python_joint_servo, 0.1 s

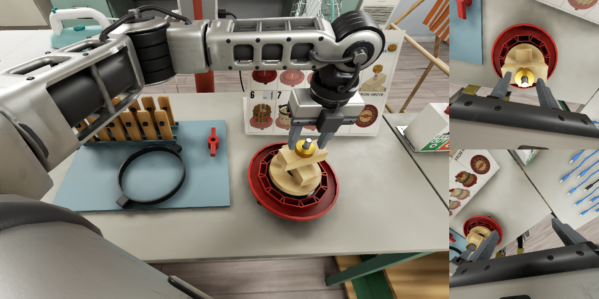R joints 108 35 -104 62 -76 94 -155, 562 -273 301, 0 0 -100, 0 -100 0, 110. L joints 80 14 -82 87 -100 95 99, 448 6 178, 0 0 -100, 46 -89 0, 52. Torso joints 460. Base. Head 26 52. Camera 108 33 526, 56 27 -78, 43 -90 0
right.servo_j([1.878, 0.616, -1.810, 1.080, -1.323, 1.637, -2.700])
right.gripper.move(0.110)
left.servo_j([1.394, 0.238, -1.428, 1.514, -1.749, 1.656, 1.733])
left.gripper.move(0.052)
torso.move(0.460)
base.move(0.000, 0.000, 0.000)
head.move(0.449, 0.901)

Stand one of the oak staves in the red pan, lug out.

right.servo_j([1.878, 0.615, -1.810, 1.081, -1.323, 1.637, -2.698])
left.servo_j([1.445, 0.320, -1.389, 1.587, -1.689, 1.709, 1.612])
